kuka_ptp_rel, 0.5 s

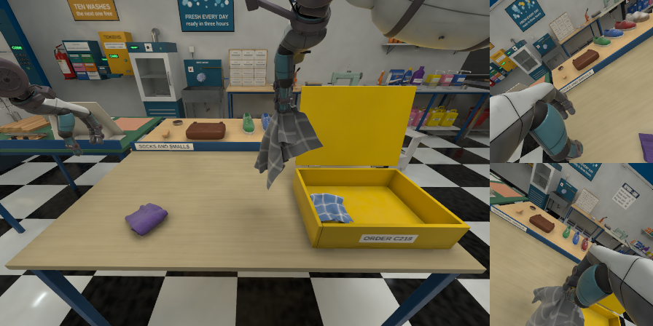R joints 150 41 -90 108 80 -90 70, 720 -97 403, 0 -2 -100, 100 -7 0, 0, tips 21 47 154, 34 61 155, 7 61 155. L joints 147 71 -107 91 -95 62 -158, 799 519 254, 0 1 -100, -100 0 0, 60, tips 21 -18 153, 34 -98 155, 9 -98 155. Torso joints 367. Base. Head 0 32. Camera 246 0 519, 85 0 -52, 0 -100 0

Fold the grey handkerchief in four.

R: PTP_REL {A1 -1.55, A2 -5.75, A3 0.25, A4 -0.90, A5 -0.98, A6 1.68, A7 1.89}
L: PTP_REL {A1 0.05, A2 0.00, A3 0.01, A4 0.09, A5 -0.06, A6 0.06, A7 0.09}
L: GRIP(59.9)
